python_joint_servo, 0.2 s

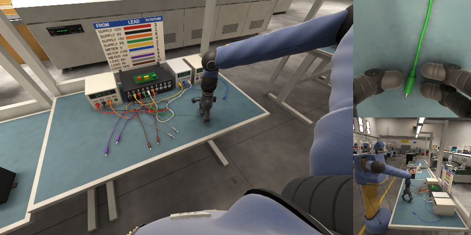R joints 109 51 -125 119 -71 0 168, 641 -341 7, -1 -6 -100, 97 -24 0, 22, tips 0 -23 159, 15 22 160, -15 22 160. Torso joints 675. Base. Head -15 48. Camera 132 -27 639, 64 -17 -75, -26 -97 0
arm.servo_j([1.901, 0.887, -2.177, 2.070, -1.231, 0.002, 2.936])
arm.gripper.move(0.022)
arm.move_thumb(0.000, -0.023, 0.159)
arm.move_index(0.015, 0.022, 0.160)
arm.move_middle(-0.015, 0.022, 0.160)
torso.move(0.675)
base.move(0.000, 0.000, 0.000)
head.move(-0.260, 0.837)

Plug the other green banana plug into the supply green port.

arm.gripper.move(0.016)
arm.move_thumb(0.000, -0.018, 0.159)
arm.move_index(0.015, 0.017, 0.160)
arm.move_middle(-0.015, 0.017, 0.160)
